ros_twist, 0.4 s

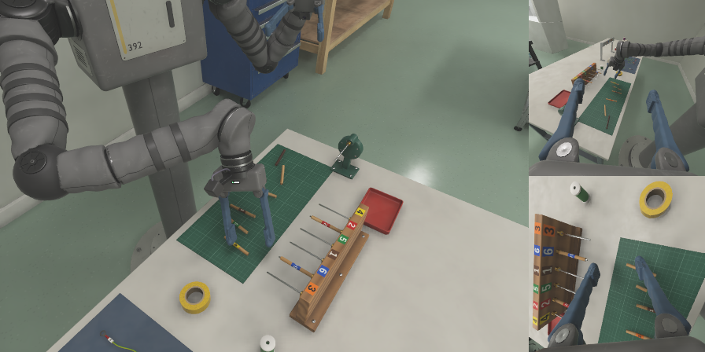R 582 -77 74, 40 -14 -91, -77 -59 -25, 72. L 301 297 338, 52 -81 -26, -85 -53 -5, 124. Camera 937 -356 697, -54 48 -70, 65 76 2

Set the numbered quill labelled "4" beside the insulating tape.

right_twist: {linear: {x: -0.066, y: -0.016, z: -0.047}, angular: {x: 0.38, y: 0.59, z: -0.69}}
right_gripper: {position: 0.087}
left_twist: {linear: {x: 0.000, y: 0.000, z: 0.000}, angular: {x: 0.00, y: 0.00, z: 0.00}}
left_gripper: {position: 0.124}
